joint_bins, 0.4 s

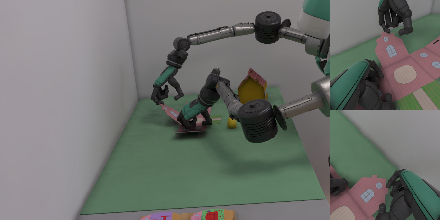R joints 132 30 -119 60 119 -56 4, 727 -174 846, -18 4 -98, 92 35 -15, 26, tips 16 18 107, 16 74 108, 6 43 74, -9 40 66, -21 39 60. L joints 95 20 -77 93 46 -67 80, 624 -91 778, -1 -38 -93, -100 2 0, 26, tips 19 -18 106, 16 -74 107, 6 -43 75, -10 -40 66, -21 -39 60. Torso joints 91. Base. Camera 292 1732 1375, 22 -94 -27, -97 -20 -12

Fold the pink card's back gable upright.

139 147 130 152 138 113 131 66 128 128 128 128 131 128 128 128 128 128 128 128 128 128 128 127 128 127 127 127 129 128 79 128 128 128 128 127 128 128 128 128 128 128 128 128 128 128 130 128 128 128
